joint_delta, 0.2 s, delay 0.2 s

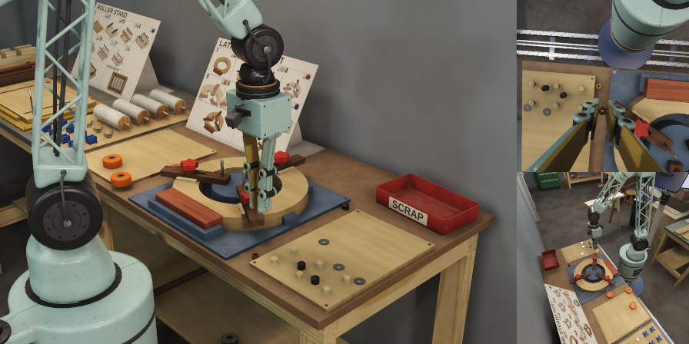R joints 113 5 140 -4 35 -17, -143 -370 118, -4 1 -100, 100 -5 -4, 14. Torso joints 10. Camera -1154 538 827, 67 -60 -43, -67 -74 -1

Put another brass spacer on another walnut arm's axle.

R386491462539549582493
